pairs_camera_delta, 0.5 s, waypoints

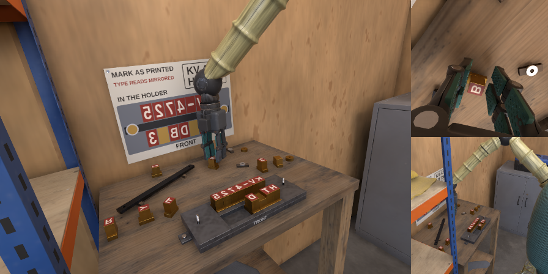R 32 56 676, 11 94 31, 81 10 -58, 34. Base. Camera 316, -11 -94 -32

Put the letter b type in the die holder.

position x=+0 y=+3 z=+0 rotation rx=+0.0 ry=+0.0 rz=+0.0 | base forward=+0 left=+0 turn_left=+0.0
